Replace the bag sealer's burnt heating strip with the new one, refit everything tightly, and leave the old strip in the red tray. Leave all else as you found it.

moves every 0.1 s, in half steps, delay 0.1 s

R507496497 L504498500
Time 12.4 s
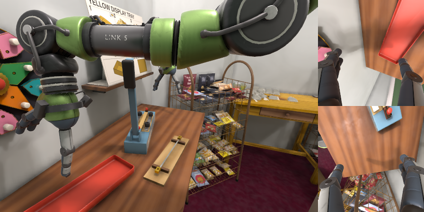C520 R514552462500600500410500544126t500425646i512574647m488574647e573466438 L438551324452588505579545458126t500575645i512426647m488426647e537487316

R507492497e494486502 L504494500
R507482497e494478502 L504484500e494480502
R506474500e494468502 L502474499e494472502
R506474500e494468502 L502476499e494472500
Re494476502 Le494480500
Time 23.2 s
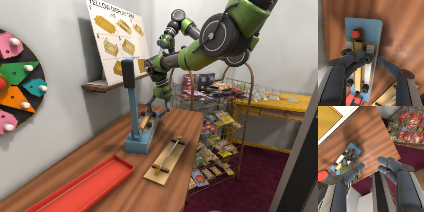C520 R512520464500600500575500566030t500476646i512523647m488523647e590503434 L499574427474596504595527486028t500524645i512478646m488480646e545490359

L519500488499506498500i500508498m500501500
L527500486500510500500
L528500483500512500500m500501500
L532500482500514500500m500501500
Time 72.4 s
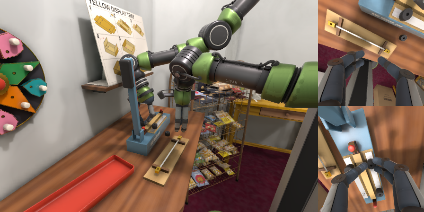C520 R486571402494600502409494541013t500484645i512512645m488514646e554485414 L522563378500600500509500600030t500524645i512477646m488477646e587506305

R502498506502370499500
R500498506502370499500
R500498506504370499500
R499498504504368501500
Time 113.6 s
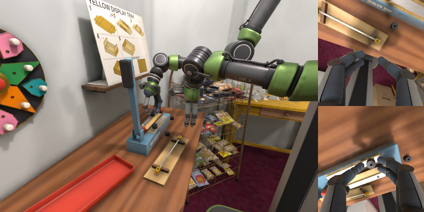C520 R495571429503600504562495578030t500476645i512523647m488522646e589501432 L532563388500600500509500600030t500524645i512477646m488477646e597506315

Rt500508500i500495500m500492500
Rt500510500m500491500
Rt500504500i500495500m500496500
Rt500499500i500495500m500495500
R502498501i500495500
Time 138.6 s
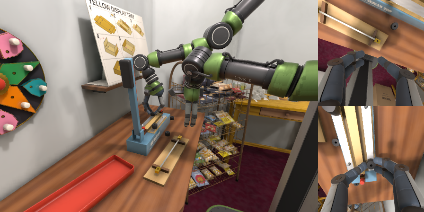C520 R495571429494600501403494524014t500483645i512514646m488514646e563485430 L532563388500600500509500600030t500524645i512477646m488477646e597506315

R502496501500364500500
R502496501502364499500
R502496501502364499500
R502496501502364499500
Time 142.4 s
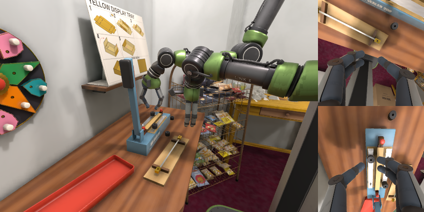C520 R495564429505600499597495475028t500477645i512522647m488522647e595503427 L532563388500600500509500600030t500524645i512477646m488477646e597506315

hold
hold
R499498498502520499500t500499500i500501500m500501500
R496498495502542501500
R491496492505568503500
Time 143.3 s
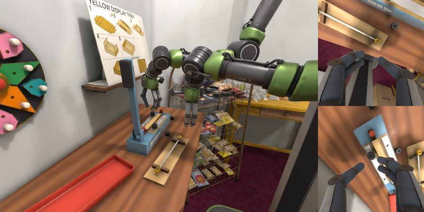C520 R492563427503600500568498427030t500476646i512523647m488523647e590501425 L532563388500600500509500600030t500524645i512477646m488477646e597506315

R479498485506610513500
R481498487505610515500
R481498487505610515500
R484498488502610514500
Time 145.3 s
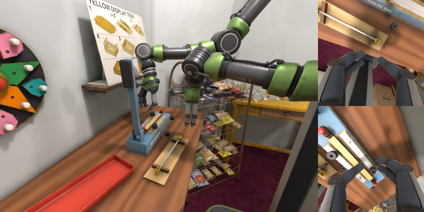C520 R489563420486598511444483581030t500476646i512523647m488523647e571491428 L532563388500600500509500600030t500524645i512477646m488477646e597506315

R522502510481610506500
R520502513482610503500
R519504515484610501500
R517504516485608498500
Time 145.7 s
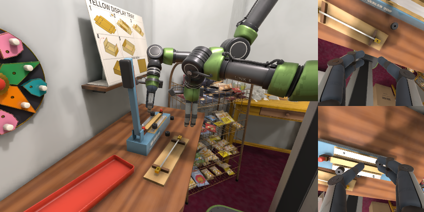C520 R492563422490599509505492600030t500476646i512523647m488523647e583498430 L532563388500600500509500600030t500524645i512477646m488477646e597506315

R516504518486608496500
R514504519488610495500
R511506522490610495500
R508508521491608492500
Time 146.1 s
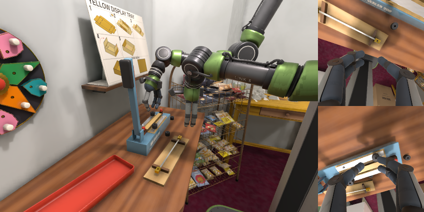C520 R495564425497600505565498576030t500476646i512523647m488523647e593502430 L532563388500600500509500600030t500524645i512477646m488477646e597506315

R504506520493602492500
R501506516498586492500
R499502511500566494500
R500500506501540498500
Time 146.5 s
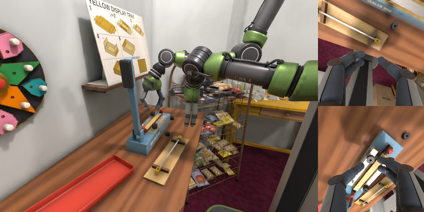C520 R495566429504600501595496529030t500476646i512523647m488523647e596503429 L532563388500600500509500600030t500524645i512477646m488477646e597506315

R501500502
R502500499500506500500
hold
R502498499
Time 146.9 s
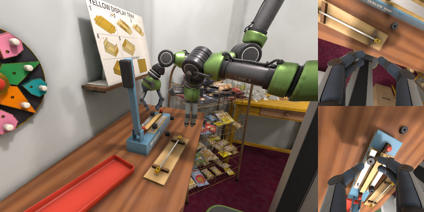C520 R495566429505600501598495517030t500476646i512523647m488523647e596503429 L532563388500600500509500600030t500524645i512477646m488477646e597506315

hold
R502504501
R502514499
R502522499
R502524499
R502520499
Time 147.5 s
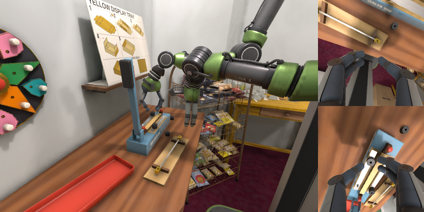C520 R495568429505600501598495517030t500476646i512523647m488523647e595503429 L532563388500600500509500600030t500524645i512477646m488477646e597506315

R502516499
R502510499
hold
hold
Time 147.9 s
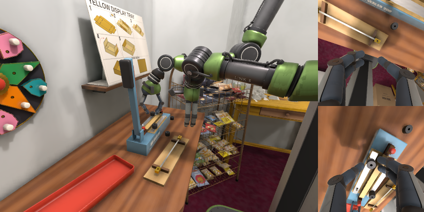C520 R495571429505600501598495517030t500476646i512523647m488523647e595503429 L532563388500600500509500600030t500524645i512477646m488477646e597506315

hold
Rt500504500i500495500m500495500
Rt500505500i500494500
Rt500505500m500494500
Rt500505500i500494500m500494500
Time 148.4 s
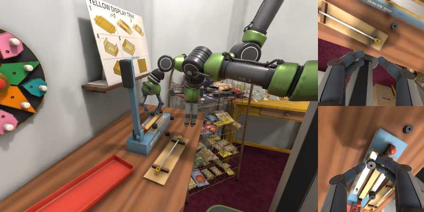C520 R495571429505600501598495517022t500480646i512519647m488519647e595503429 L532563388500600500509500600030t500524645i512477646m488477646e597506315

Rt500505500i500495500m500495500
Rt500501499i500498499m500499499
Rt500505498i500497498m500497498
Rt500509496i500494497m500494497
R502498499500496500500t500510496i500493497m500493497
R502496499500476500500m500493498
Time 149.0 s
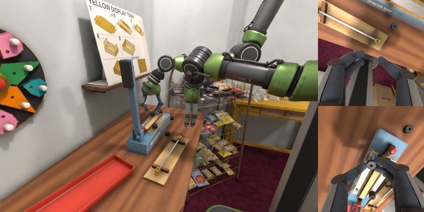C520 R495571429505600501598495517015t500483645i512514646m488515646e595503429 L532563388500600500509500600030t500524645i512477646m488477646e597506315

R504496499500450500500t500510497m500493498
R504496499500414500500t500508497i500495498m500494498
R504498499500388500500i500494498
R504498499498370501500t500510497m500493498
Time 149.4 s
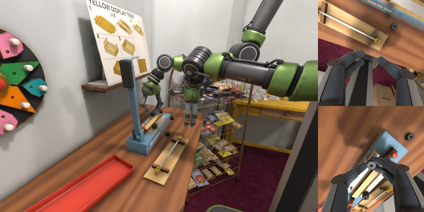C520 R495571429505600502591494541014t500483645i512514646m488514646e594502430 L532563388500600500509500600030t500524645i512477646m488477646e597506315

R504498499498364501500
R504498499498362501500
R504498499498362501500t500510496
R506498498498364499500
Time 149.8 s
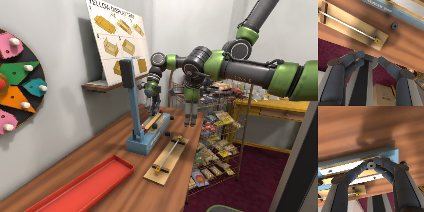C520 R495571429502600506537494593014t500483645i512514646m488514646e585499432 L532563388500600500509500600030t500524645i512477646m488477646e597506315

R506496500499364498500
R504496501499364498500
R504496501499362498500
R504496501499362498500
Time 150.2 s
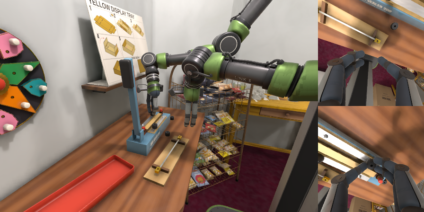C520 R495571429497600505459494591014t500483645i512514646m488515646e573492433 L532563388500600500509500600030t500524645i512477646m488477646e597506315

R505496503501364498500
R505496503501364498500
R505496503501364498500
R504496501501364498500
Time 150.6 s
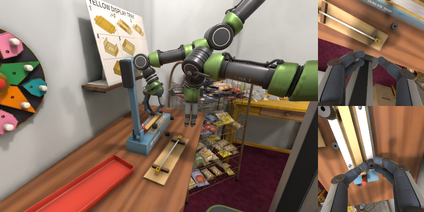C520 R495571429494600502406494533014t500483645i512514646m488515646e564485430 L532563388500600500509500600030t500524645i512477646m488477646e597506315

R502498501502364499500
R502498501500364500500
R502498501500362500500
R502498501502364499500
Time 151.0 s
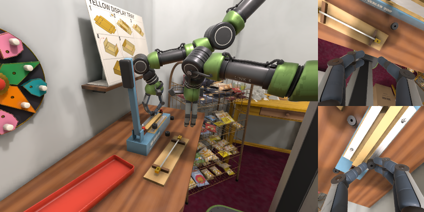C520 R495571429495600497411494455014t500484644i512514646m488515647e565486426 L532563388500600500509500600030t500524645i512477646m488477646e597506315

R502498501502364499500
R502498501502364499500
R502498501502364499500
R502498501502364501500
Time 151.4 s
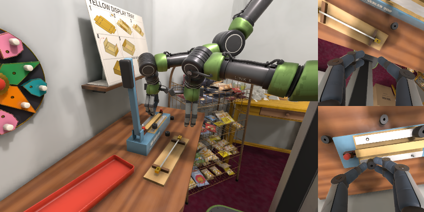C520 R495571429499600494471494405014t500484644i512514646m488515647e574493423 L532563388500600500509500600030t500524645i512477646m488477646e597506315

R502498501501364502500
R502498499501364502500
R502498499501364502500
R502498499501366502500
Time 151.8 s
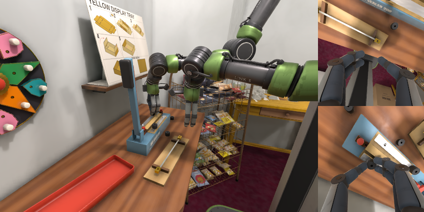C520 R495571429503600495549494413014t500484644i512514646m488515647e587500425 L532563388500600500509500600030t500524645i512477646m488477646e597506315

R502498499501372502500
R500496500501408502500
R500492500499450502500t500508497m500492496
R502484499
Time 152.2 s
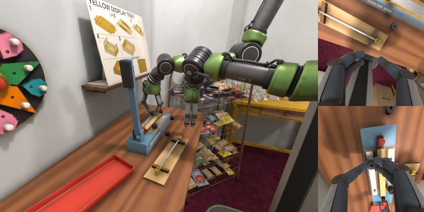C520 R495571429506600499595494468014t500484644i512514646m488515647e594502427 L532563388500600500509500600030t500524645i512477646m488477646e597506315

R504480499
R504482499
hold
hold
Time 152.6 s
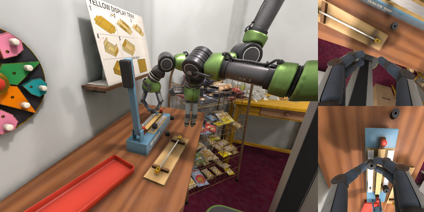C520 R495568429505600499597495476014t500484644i512514646m488515646e595503427 L532563388500600500509500600030t500524645i512477646m488477646e597506315

hold
hold
hold
R500498500
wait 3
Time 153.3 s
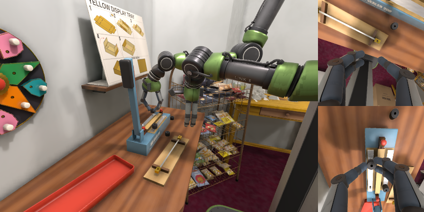C520 R495568429505600499597495475014t500484644i512514646m488515646e595503428 L532563388500600500509500600030t500524645i512477646m488477646e597506315

R504482505
R505466515500502500500
R510462541500506500500
R515472564502510499500
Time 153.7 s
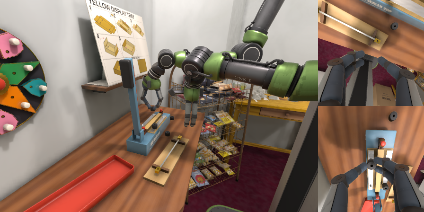C520 R495564431505600498597495475014t500484644i512514646m488515646e596503428 L532563388500600500509500600030t500524645i512477646m488477646e597506315

R518486582501514498500
R518498589501516498500
R517518587502516499500
R516538581500516500500
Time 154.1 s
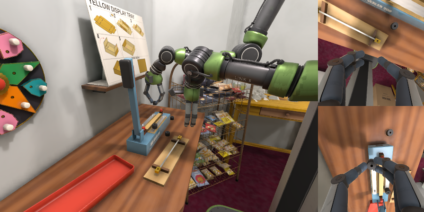C520 R498562444506600498594494467014t500484644i512514646m488515646e597503430 L532563388500600500509500600030t500524645i512477646m488477646e597506315

R515556571500516500500
R510568562501518502500
R506576548501518502500
R503580539501518502500
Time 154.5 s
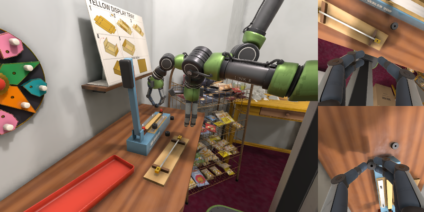C520 R499572456506600498590494458014t500484644i512514646m488515646e597503433 L532563388500600500509500600030t500524645i512477646m488477646e597506315

R500574523501514502500
R503562512
R503538503
hold
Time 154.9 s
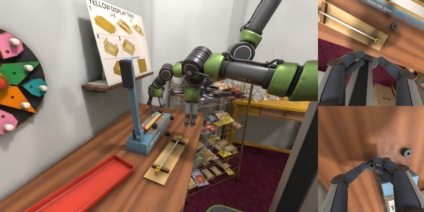C520 R499584460505600497587494451014t500484644i512514646m488515646e593502435 L532563388500600500509500600030t500524645i512477646m488477646e597506315

hold
hold
R501500498
R499504498
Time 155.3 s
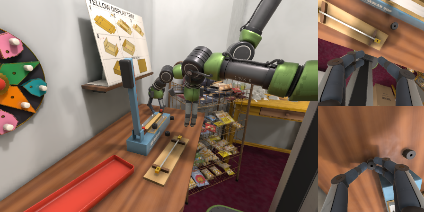C520 R500586460505600497587495451014t500484644i512514646m488515646e593502435 L532563388500600500509500600030t500524645i512477646m488477646e597506315

R500508500
R502510499
R502510499
R502506499
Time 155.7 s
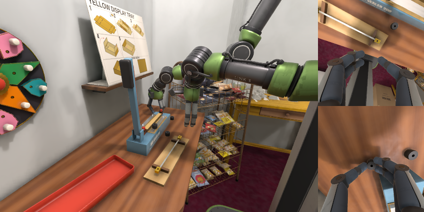C520 R499587460505600497587495451014t500484644i512514646m488515646e592501435 L532563388500600500509500600030t500524645i512477646m488477646e597506315

hold
R502498499
hold
hold
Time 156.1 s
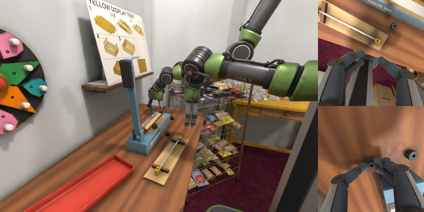C520 R499588460505600497587495451014t500484644i512514646m488515645e592501435 L532563388500600500509500600030t500524645i512477646m488477646e597506315

hold
hold
hold
Rt500505499i500496499m500496499 L511498482500498500500
R502498499t500501500i500499500m500499500 L522498462500496500500
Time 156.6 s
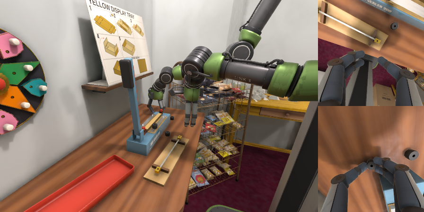C520 R499587460505600497587495451014t500484644i512514646m488515645e592501435 L532563388500600500509500600030t500524645i512477646m488477646e597506315

R502492499t500499500i500501500m500501500 L534500438500494500500
R502486499t500497500i500503500m500503500 L542500423500492500500
R502476499t500496500i500504500m500504500 L539498428500492500500
R504468499500502500500i500504500m500504500 L533498442500492500500
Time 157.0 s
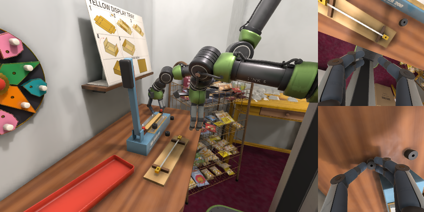C520 R499587460505600497587495451017t500482645i512516646m488516646e592501435 L536563379500600500506500600030t500524645i512477646m488477646e605504311

R501452498500512500500i500505500m500504500 L521498465
R499440496501528502500t500498500i500504500m500503500
R495430489503554503500t500498500i500503500m500503500
R494428481504578505500i500502500
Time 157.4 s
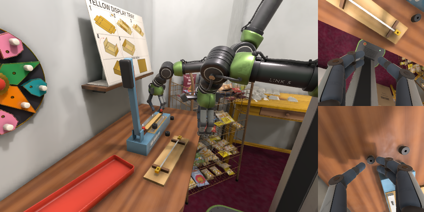C520 R499580460504600497584495446025t500478645i512521646m488521646e594502435 L540563372500600500502500600030t500524645i512477646m488477646e613502308

R490432472504596505500 L502500499
R486440467504604507500t500499500 L502500499
R480454460506606507500
R476466453507606508500
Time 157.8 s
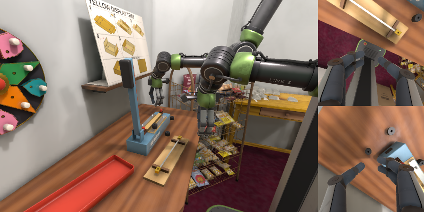C520 R498568456500600498547498412029t500477645i512522646m488523646e592501432 L540563371500600500502500600030t500524645i512477646m488477646e613502308

R471478444507606508500
R471486438505606511500
R471494431505606511500
R473498429504606513500
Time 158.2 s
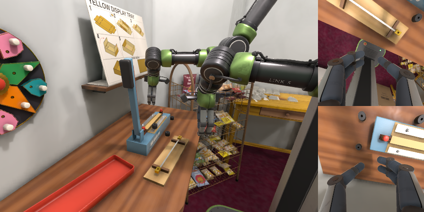C520 R493564447495600503486502401029t500476645i512522646m488523646e579496428 L540563372500600500502500600030t500524645i512477646m488477646e613502308

R475498428502606514500
R478498432501606516500
R483496434497606520500
R488496437496604520500
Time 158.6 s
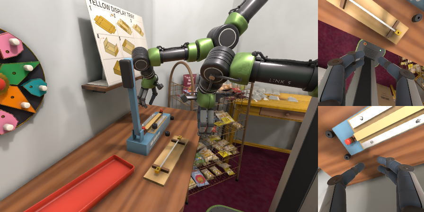C520 R488564435490599510431500428029t500476645i512522646m488523646e565486423 L540563371500600500502500600030t500524645i512477646m488477646e613502308

R494494439493604519500
R498494442491604517500
R504494444488606516500
R507494448486606517500
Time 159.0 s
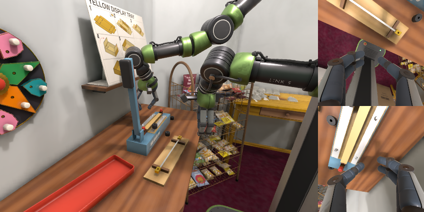C520 R486564424486598515402489481029t500476645i512522646m488523646e558480421 L540563371500600500502500600030t500524645i512477646m488477646e613502308

R512494450483606513500
R517496453482606510500
R520496456481606506500
R525498459482604503500
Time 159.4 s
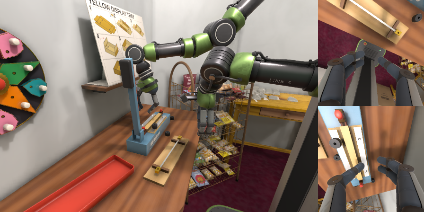C520 R487563415487598515412482543029t500476645i512522646m488523646e562484422 L540563371500600500502500600030t500524645i512477646m488477646e613502308

R528500460482604501500
R530502460483606499500
R532504459485606498500
R532504459487606498500
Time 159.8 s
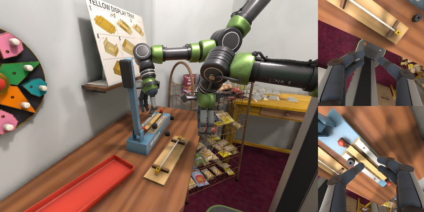C520 R491563408494599511454488588029t500476645i512522646m488523646e571491424 L540563371500600500502500600030t500524645i512477646m488477646e613502308

R532506459489604499500
R530506462494598500500
R526506467496582499500
R520506475496562501500
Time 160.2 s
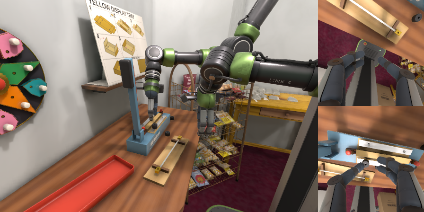C520 R496564401501600507513493599029t500476645i512522646m488523646e583498424 L540563371500600500502500600030t500524645i512477646m488477646e613502308

R512504484498538501500
hold
hold
hold
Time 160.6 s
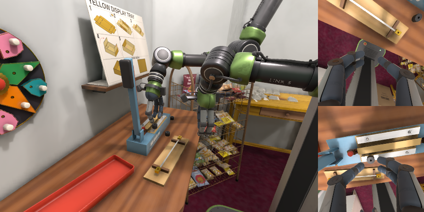C520 R498565397503600505541495591029t500476645i512522646m488523646e589500423 L540563371500600500502500600030t500524645i512477646m488477646e613502308

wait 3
R504498501
L504498501
hold
hold
